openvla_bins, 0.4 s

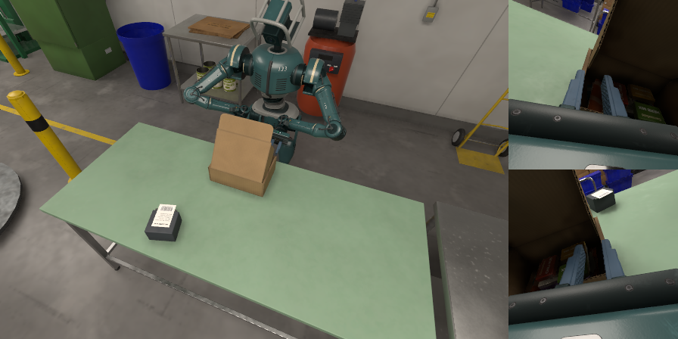R -143 -169 1356, -40 79 -47, -91 -26 34, 26. L 99 -96 1294, -32 81 -49, -95 -31 10, 26. Base. Camera 1857, 2 -68 -74

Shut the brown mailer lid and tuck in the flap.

136 109 136 131 127 128 59 135 109 135 131 129 128 60 128 128 128
